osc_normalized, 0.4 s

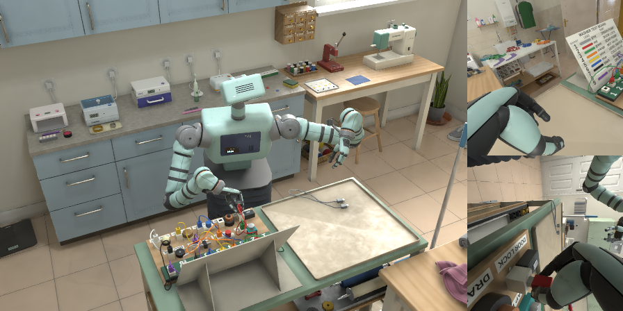R 438 -62 64, 61 24 -75, -28 96 7, 4, tips 11 28 104, 13 53 105, 6 37 53. L 429 333 243, 0 -51 -86, -100 0 0, 16, tips 13 -19 105, 12 -59 105, 5 -36 62. Base. Camera 1916 -290 1320, -83 12 -55, 16 99 -2

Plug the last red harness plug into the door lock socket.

[0.008, 0.001, -0.008, 0.000, 0.010, 0.001, 1.00, 0.006, 0.000, 0.000, 0.000, 0.000, 0.000, 0.000, 0.000, 0.000, 0.000, 0.000, 0.000, 0.000, 0.000, 0.000, 0.60, 0.000, 0.000, 0.000, 0.000, 0.000, 0.000, 0.000, 0.000, 0.000, 0.000, 0.000, 0.000]
